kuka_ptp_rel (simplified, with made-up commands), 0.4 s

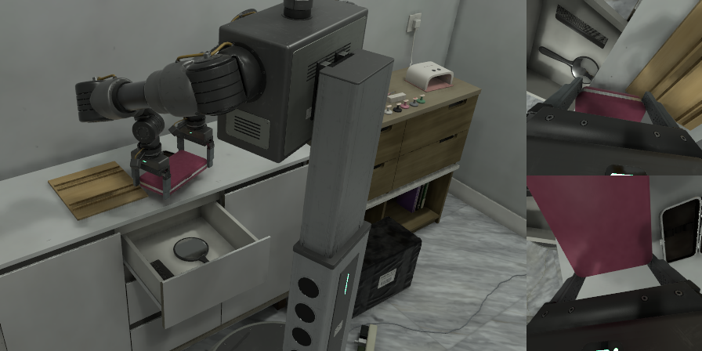R joints 73 18 -114 85 -60 -14 64, 483 -161 825, 0 -1 -100, 100 5 0, 107. L joints 69 5 -107 77 -67 -17 75, 470 60 825, 0 1 -100, 100 5 0, 107. Torso joints 866. Base. Camera -589 1098 1828, 45 -71 -54, -82 -57 6

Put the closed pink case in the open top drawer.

R: PTP_REL {A1 -1.80, A2 -1.39, A3 0.45, A4 8.18, A5 -2.54, A6 -5.58, A7 14.67}
R: GRIP(97.1)
L: PTP_REL {A1 -0.09, A2 3.96, A3 -1.36, A4 8.42, A5 -0.29, A6 -2.79, A7 -1.55}
L: GRIP(97.3)
